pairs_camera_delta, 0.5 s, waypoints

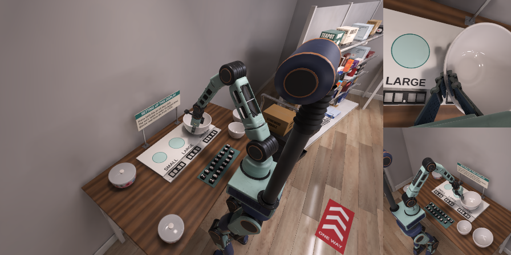R 13 22 1333, -13 54 83, 25 -79 56, 6. Base. Camera 944, 1 -78 -62

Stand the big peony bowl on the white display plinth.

position x=+1 y=+2 z=+4 rotation rx=-1.2 ry=-0.1 rz=+0.2 grip=+17 | base forward=+0 left=+0 turn_left=+0.0
